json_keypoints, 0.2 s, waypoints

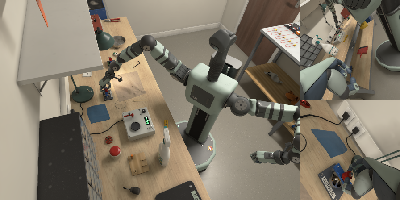R 416 -579 58, 0 0 -100, 93 -36 0, 6, tips 14 27 90, 19 53 93, 6 38 59, -9 35 53. L 249 429 115, -1 0 -100, -34 94 0, 6, tips 14 -26 90, 15 -53 92, 5 -36 63, -9 -34 56. Base. Camera 924 238 1115, -48 -39 -79, -65 76 2
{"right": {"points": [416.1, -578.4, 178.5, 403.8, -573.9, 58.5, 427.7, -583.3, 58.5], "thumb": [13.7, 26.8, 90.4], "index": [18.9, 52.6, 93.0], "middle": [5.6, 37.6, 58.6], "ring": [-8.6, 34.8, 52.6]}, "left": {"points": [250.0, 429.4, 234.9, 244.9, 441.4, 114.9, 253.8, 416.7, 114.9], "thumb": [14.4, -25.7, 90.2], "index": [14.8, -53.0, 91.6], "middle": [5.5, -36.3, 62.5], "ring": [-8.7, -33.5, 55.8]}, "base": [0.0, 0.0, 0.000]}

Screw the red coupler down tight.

{"right": {"points": [415.4, -577.7, 178.7, 402.0, -573.2, 58.8, 428.0, -583.0, 58.7], "thumb": [17.6, 24.5, 89.4], "index": [13.8, 55.1, 91.9], "middle": [5.7, 37.6, 57.9], "ring": [-8.6, 34.8, 52.7]}, "left": {"points": [249.2, 428.7, 235.2, 244.6, 440.8, 115.2, 253.5, 416.6, 115.2], "thumb": [14.0, -25.7, 90.4], "index": [14.4, -52.7, 91.6], "middle": [5.5, -36.3, 62.0], "ring": [-8.8, -33.5, 55.9]}, "base": [-0.1, 0.1, 0.000]}
